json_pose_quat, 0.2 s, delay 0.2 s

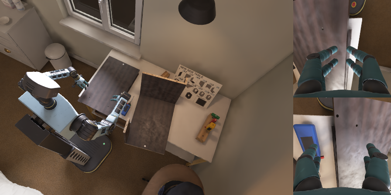R 461 -105 838, -6 34 -94, -17 92 34, 112, tips 18 -66 131, 19 66 131, -19 66 131, -19 -66 131. L 395 251 809, 6 -34 -94, -17 92 -34, 20, tips 18 18 132, 19 -19 131, -19 -19 131, -19 19 131. Base. Camera 5 -589 2448, 37 18 -91, 59 -80 8
{"right": {"position": [0.461, -0.105, 0.838], "rotation": [0.014, 0.089, -0.981, -0.173], "gripper": 0.112, "thumb": [0.018, -0.066, 0.131], "index": [0.019, 0.066, 0.131], "middle": [-0.019, 0.066, 0.131], "ring": [-0.019, -0.066, 0.131]}, "left": {"position": [0.395, 0.251, 0.809], "rotation": [0.013, -0.091, 0.980, -0.174], "gripper": 0.020, "thumb": [0.018, 0.018, 0.132], "index": [0.019, -0.019, 0.131], "middle": [-0.019, -0.019, 0.131], "ring": [-0.019, 0.019, 0.131]}, "base": [0.000, 0.000, 0.000]}

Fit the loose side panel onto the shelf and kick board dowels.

{"right": {"position": [0.461, -0.107, 0.817], "rotation": [0.014, 0.090, -0.981, -0.173], "gripper": 0.089, "thumb": [0.018, -0.052, 0.131], "index": [0.019, 0.053, 0.131], "middle": [-0.019, 0.053, 0.131], "ring": [-0.019, -0.053, 0.131]}, "left": {"position": [0.394, 0.251, 0.809], "index": [0.019, -0.018, 0.131], "middle": [-0.019, -0.018, 0.131]}}
